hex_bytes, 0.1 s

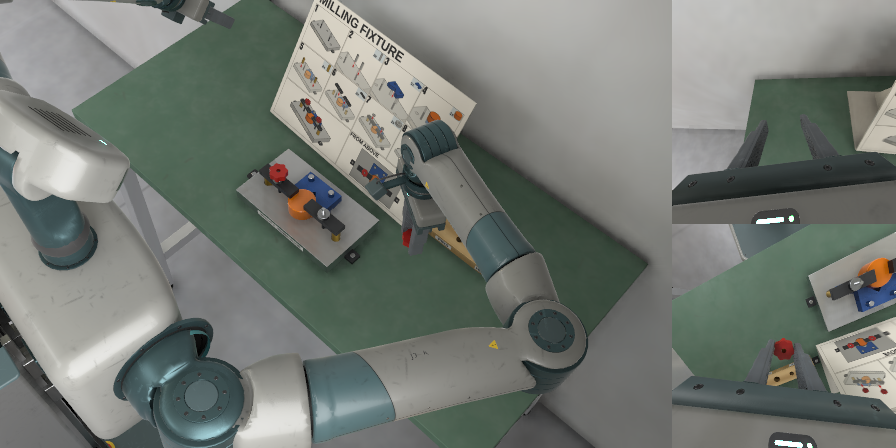R 155 1139 706, 0 100 0, -23 0 97, 35. L -243 1121 1258, 36 77 53, 82 0 -57, 60. Camera 2124, 1 84 54, 100 -2 0

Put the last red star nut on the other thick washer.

8B59007F08048056B8CDF80080080080080080087A
